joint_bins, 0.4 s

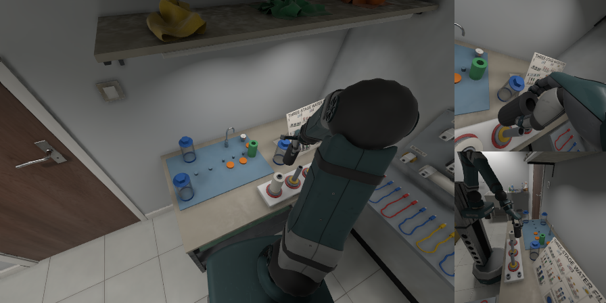R joints 30 18 122 2 1, 507 -243 280, 0 1 -100, 86 -51 0, 46, tips 15 15 124, 24 76 125, 7 77 126. Torso joints 704. Base. Head -10 49. Camera 17 159 893, 65 -11 -75, -17 -98 0

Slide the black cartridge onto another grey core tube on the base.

148 121 132 131 128 84 127 128 129 128 128 128 128 128 128 128 128 128 128 128 128
